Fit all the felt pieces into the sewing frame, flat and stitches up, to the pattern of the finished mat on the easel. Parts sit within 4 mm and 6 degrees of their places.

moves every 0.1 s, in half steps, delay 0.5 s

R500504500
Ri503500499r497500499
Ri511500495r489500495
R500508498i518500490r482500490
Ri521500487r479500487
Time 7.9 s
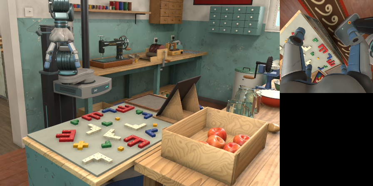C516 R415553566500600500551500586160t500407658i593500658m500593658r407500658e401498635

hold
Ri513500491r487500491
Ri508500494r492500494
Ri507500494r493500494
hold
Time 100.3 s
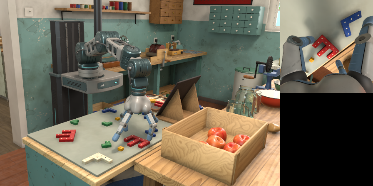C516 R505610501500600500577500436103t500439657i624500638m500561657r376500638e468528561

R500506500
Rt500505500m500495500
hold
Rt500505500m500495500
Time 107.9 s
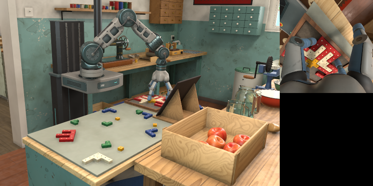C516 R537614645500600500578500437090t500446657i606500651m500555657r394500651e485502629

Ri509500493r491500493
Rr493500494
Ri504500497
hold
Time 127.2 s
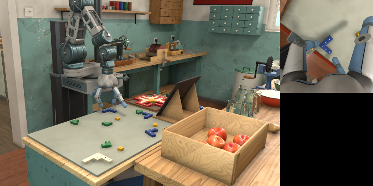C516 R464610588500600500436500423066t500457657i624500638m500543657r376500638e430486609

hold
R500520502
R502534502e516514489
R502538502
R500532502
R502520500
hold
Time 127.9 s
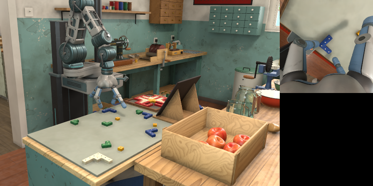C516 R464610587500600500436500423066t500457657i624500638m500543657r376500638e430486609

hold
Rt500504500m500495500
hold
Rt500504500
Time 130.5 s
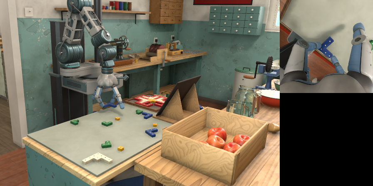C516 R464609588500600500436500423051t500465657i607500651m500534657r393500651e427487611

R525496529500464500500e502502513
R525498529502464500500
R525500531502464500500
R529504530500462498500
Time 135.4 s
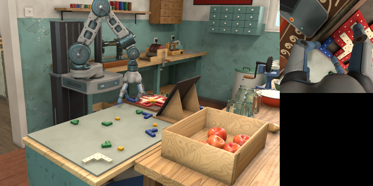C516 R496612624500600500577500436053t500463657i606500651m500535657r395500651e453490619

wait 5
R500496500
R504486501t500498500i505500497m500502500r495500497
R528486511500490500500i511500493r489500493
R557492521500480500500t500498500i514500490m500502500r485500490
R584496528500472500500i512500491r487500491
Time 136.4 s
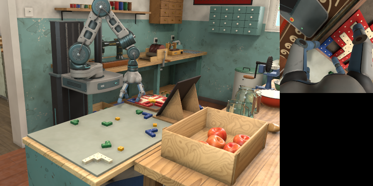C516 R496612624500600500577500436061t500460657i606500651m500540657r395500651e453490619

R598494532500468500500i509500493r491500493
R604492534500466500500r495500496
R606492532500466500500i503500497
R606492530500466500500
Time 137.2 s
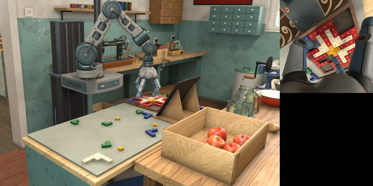C516 R520606632500600500592500460065t500458657i623500639m500542657r377500639e466492621

R606502530500466498500e579538523
R604508530500472498500e581542525
R602514519500476498500e576548520
R592522485498484498500
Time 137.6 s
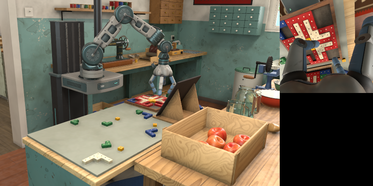C516 R542604637500600500599500485065t500458657i624500638m500542657r376500639e482498624

R579526446498492498500
R566528417500496498500
R556526407
R543522410
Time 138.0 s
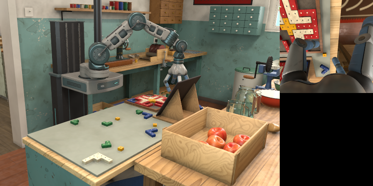C516 R564603643499600501600501508065t500458657i624500638m500542657r376500639e499506629

R535518423
R525514442498500498500
R516512460
R508508481
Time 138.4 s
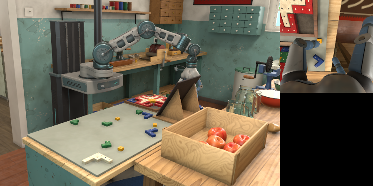C516 R580607631499600501599501515065t500458657i624500638m500542657r376500639e512516627

hold
hold
hold
hold
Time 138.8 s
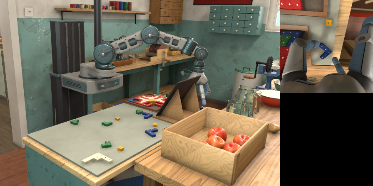C516 R587610617499600501599500515065t500458657i624500638m500542657r376500639e518523620

R498514502500498500500
R498524502500496500500
R498532502
R498534502
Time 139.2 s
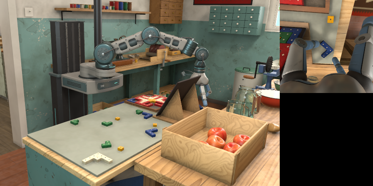C516 R588610615500600500599500515065t500458657i624500638m500542657r376500639e519524620

R498528500
R500520500
hold
hold
hold
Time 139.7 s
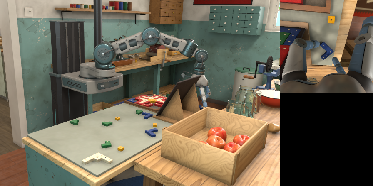C516 R587613616500600500599500517065t500458657i624500638m500542657r376500639e519525620

Rt500504500m500496500
hold
Rt500504500m500496500
Rt500504500m500496500
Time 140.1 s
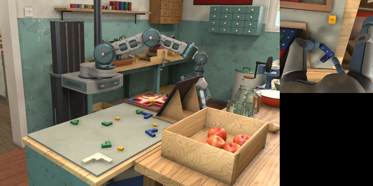C516 R587616616500600500599500517065t500458657i624500638m500542657r376500639e520526620

Rt500504500m500496500
Rt500504500m500496500
Rt500499500m500501500
Rt500502499i499500501m500496499
Rt500506498i496500504m500491497r504500504
Ri493500506r507500506
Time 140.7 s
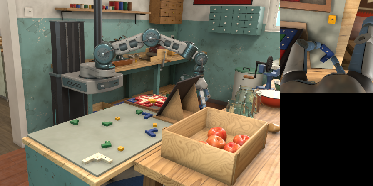C516 R587616616500600500599500517055t500463657i624500638m500537657r376500639e520526620

R500502500i493500506r507500506
R500492500i493500506r507500506
R500480500i493500505m500491498r507500505e490494498
R498466500i493500505r507500505
R500468500i494500504r506500504
R500486500i493500504r507500505
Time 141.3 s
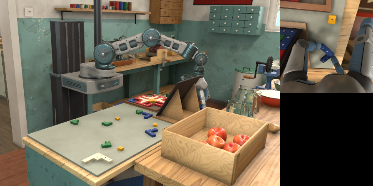C516 R587616616500600500599500517051t500465657i619500642m500535657r381500642e520526620

R500502500
Ri494500504r505500503
Ri493500504r499500499
R501506504500502500500
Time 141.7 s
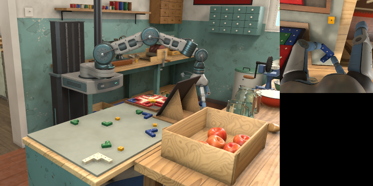C516 R587610616500600500599500517051t500465657i611500648m500535657r389500648e518525620

R502504525500508500500i498500501r501500500
R499502549500518500500i499500500r504500502
R496500575500526500500
R493498590500532500500i498500500r505500503
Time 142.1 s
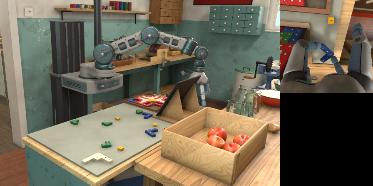C516 R587609616500600500599500517051t500465657i605500653m500535657r395500653e518523620

R489496592500534500500i497500501r505500502
R482496584500534500500
R469496566500534500500
R453498546502534500500m500491497r502500501
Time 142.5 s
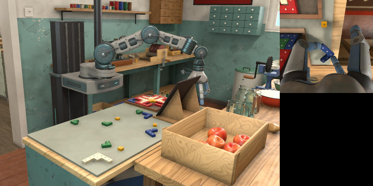C516 R587608622500600500600500508051t500465657i601500655m500535657r396500653e518522622

R434504516502536500500
R422514492502536500500e443470479
R418520472500534500500e438476472
R421520465500534500500e444474473
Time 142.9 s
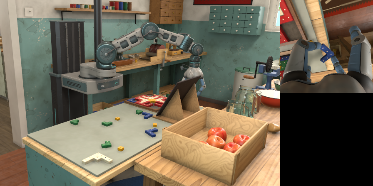C516 R584606641500600500599500484051t500465657i598500655m500535657r401500655e517518631

R433518467502532502500
R444518471502526502500
R459514478500520502500
R474510485500512500500
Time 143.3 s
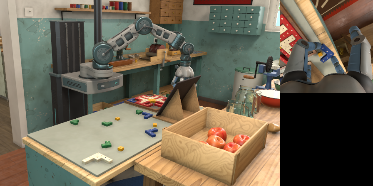C516 R571607643501600500591499458051t500465657i598500655m500535657r402500656e508512632

R489508494500506500500
R496506497
hold
hold
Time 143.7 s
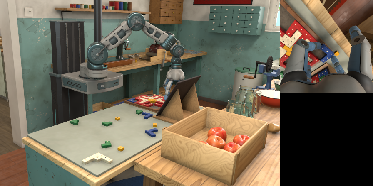C516 R557610637500600500580500440051t500465657i598500655m500535657r402500656e498507627

hold
hold
hold
R500508500
R500512498502500502500
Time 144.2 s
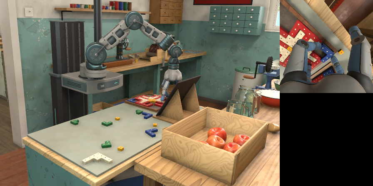C516 R555610635501600500577499437051t500465657i598500655m500535657r402500656e495505626

R500516498
R500518498
R500516502
R500512500
R500508500
Rt500504499m500492497
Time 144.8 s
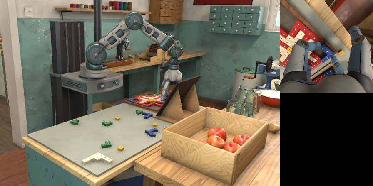C516 R555611635499600500577501437051t500465657i598500655m500535657r402500656e496506625

Ri503500499m500493498r497500498
Ri505500498r495500497
hold
Ri504500498r495500498
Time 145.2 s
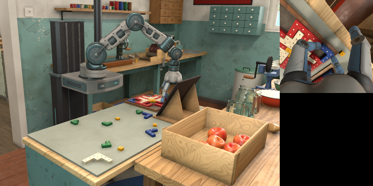C516 R555612635499600500577501437051t500465657i598500655m500535657r402500656e497507625

hold
hold
Rt500502500m500496499r501500500
Rt500501500i499500501m500501500
Rt500498500m500502500
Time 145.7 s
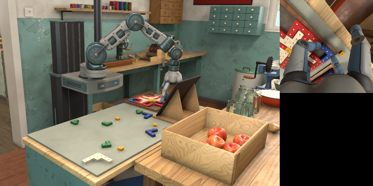C516 R555612635499600501577501437051t500465657i602500654m500535657r398500653e497507625

Rt500496500m500504500
Ri499500500
Rt500497500
Rt500498500
Rt500498500
hold
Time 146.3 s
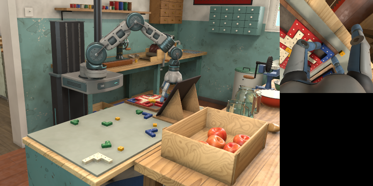C516 R555612635499600501577501437054t500464657i603500654m500537658r397500653e497507625

hold
Rt500499500
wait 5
Rt500501500
hold
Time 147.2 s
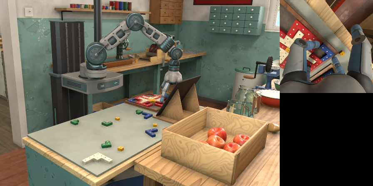C516 R555612635499600500577501437061t500460657i602500653m500540657r397500653e497507625

hold
R500492500
R498482502498500498500
R485486515i510500494m500501500r491500495
R475500526t500499500i514500491r485500491
R480512521i514500490r484500489
R492520509i512500491r487500490
R500522502i509500493
R500520500r495500496
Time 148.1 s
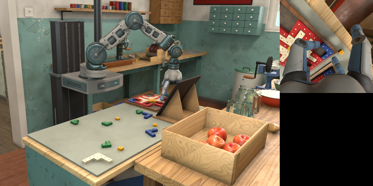C516 R554609636500600500577500437060t500460657i602500653m500540657r397500653e495505625

R500514500i504500496
R500512500
Rr499500499
R500506500t500500501
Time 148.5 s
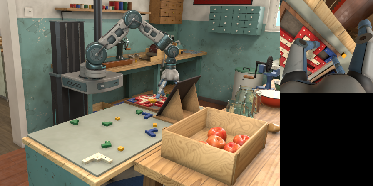C516 R551611639500600500577499437062t500459657i618500643m500540658r380500642e493504627

R500494500i500500501
R500482500i499500501
R498486500i500500501
R500498500i501500500
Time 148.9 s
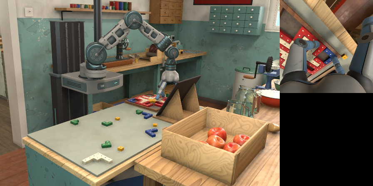C516 R551612639500600500577500437062t500459657i623500638m500540657r377500639e494505627

hold
hold
hold
R488502475500492500500t500498499m500502500
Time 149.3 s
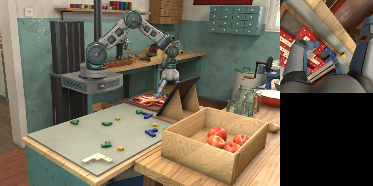C516 R551609639501600500577499437062t500459658i623500639m500540657r376500639e493504627

R475496449500482500500
R462492422500474500500
R454492410500468500500
R453494402500466500500e446486451
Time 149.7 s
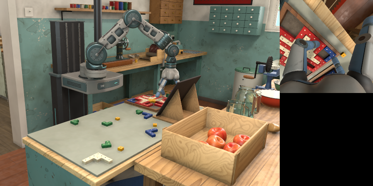C516 R551609639500600500577500437062t500459658i624500638m500540657r376500639e493503627

R452494399500466502500e448492454
R452494399500466502500e457492455
R453496402500464502500e459490458
R452496399500464500500
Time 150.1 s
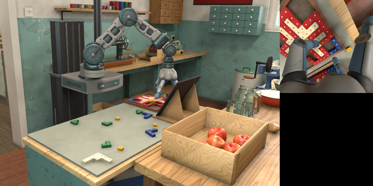C516 R545607628501600500586499448066t500457657i624500638m500542657r376500639e488501622

R450500399500466500500
R454498400498466500500
R453498402498468502500
R454498400498470502500
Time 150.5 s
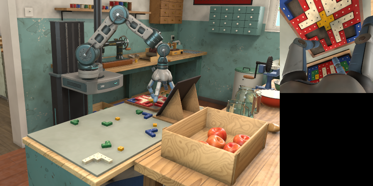C516 R535605607500600500596500472066t500457657i624500638m500542657r376500639e477499613

R456498398500472500500
R460500397500474500500
R469504395500474500500
R485512393498474500500e499532451
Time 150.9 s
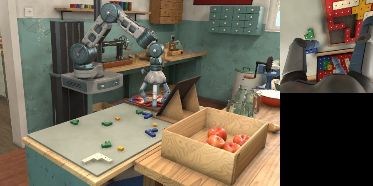C516 R525603586501600500600499497066t500457657i624500638m500542657r376500639e469497604

R500520392498472502500
R512526392498472502500
R523530397498470500500
R525532407498472500500
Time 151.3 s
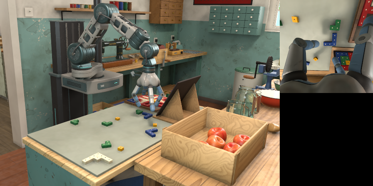C516 R516601565501600501598499517066t500457657i624500638m500542657r376500639e463498596

R525530421498476500500
R521526443498482498500
R517520464498488498500
R509512483498494500500
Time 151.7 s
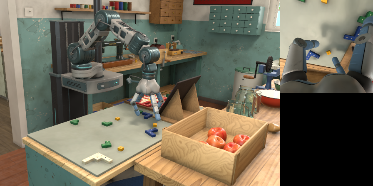C516 R516605542500600501593500537066t500457657i624500638m500542657r376500639e466506584

hold
R502506500498500500500
hold
hold
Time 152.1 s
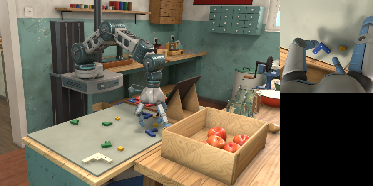C516 R520609527500600501586499552066t500457657i624500638m500542657r376500638e472516574

R500506500
hold
hold
R500522500500502500500
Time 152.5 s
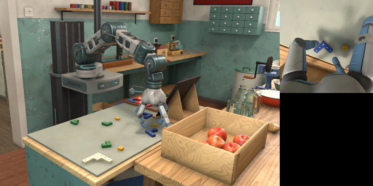C516 R521610526500600500585500553066t500457657i624500638m500542657r376500638e474518573

R500536500
R500540500
R500532500
R500520502
hold
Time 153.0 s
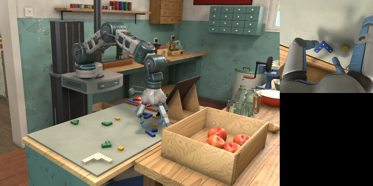C516 R521610526500600500585500553066t500457657i624500638m500542657r376500638e474518573

R500506500
Rt500504500m500495500
hold
Rm500495500
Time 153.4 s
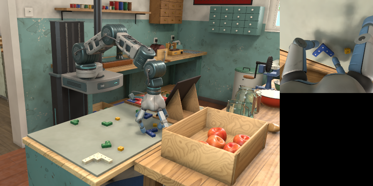C516 R521616526500600500585500553066t500457657i624500638m500542657r376500638e475521572

Rt500504500m500495500
Rm500495500
Rt500504500m500495500
R500504500t500499500m500499499
R500496500t500503499i498500501m500494498r501500501
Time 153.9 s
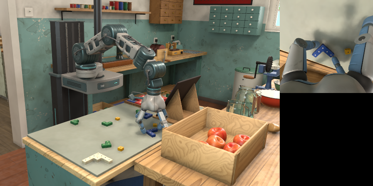C516 R521616526500600500585500553060t500460657i624500638m500539657r376500638e475521572

R500488500t500505498i494500505m500490496r505500504
R500474500t500506498i493500506m500491497r507500506
R500466500i493500505r507500506
R500476500i493500505r507500505
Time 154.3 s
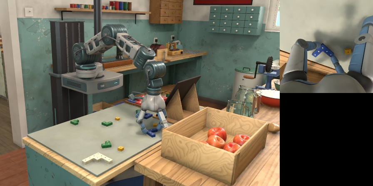C516 R521616526500600500585500553053t500463657i624500638m500535658r376500638e475521572

R500494500i493500505r507500505
Ri493500505r507500505
Ri493500505r507500505
Ri493500504r507500505
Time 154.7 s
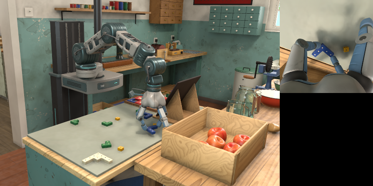C516 R521611526500600500585500553051t500464657i619500643m500534657r381500643e474519573

R495504513i493500504r507500504
R487502538i492500504r503500502
R477498567500502500500e469462535
R473494591500504500500i494500503r502500501e461456548
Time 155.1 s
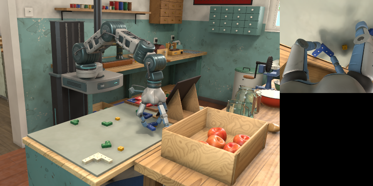C516 R521609526500600500585500553051t500464657i611500648m500534657r389500649e474517573

R475494603500508500500r501500500e463448556
R482496609502514500500e471452556
R492502610502520500500i498500501r501500501
R500504612502524500500r504500502
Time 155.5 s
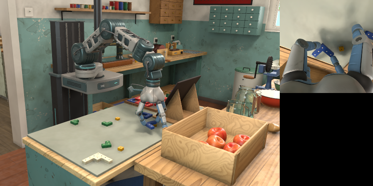C516 R519608531500600500585500552051t500464657i602500653m500534657r395500653e472515575

R506506611502528500500
R512510612502532500500r499500499
R514512610502536502500r500500499
R514512610502536500500r501500500
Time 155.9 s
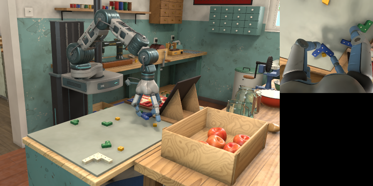C516 R515606552501600499589500546051t500464657i598500655m500534657r397500653e465505587

R512512610502536500500
R510512610502536500500r503500502
R510510610502536500500e506496542
R510512612502534500500
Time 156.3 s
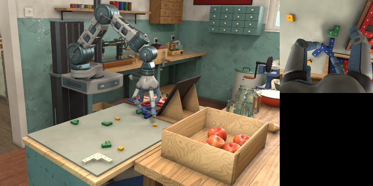C516 R517607576501600499597499525051t500464657i597500656m500534657r399500654e464498598

R508512609502536500500
R510512612502536500500
R510510610500534500500
R508510609500534500500
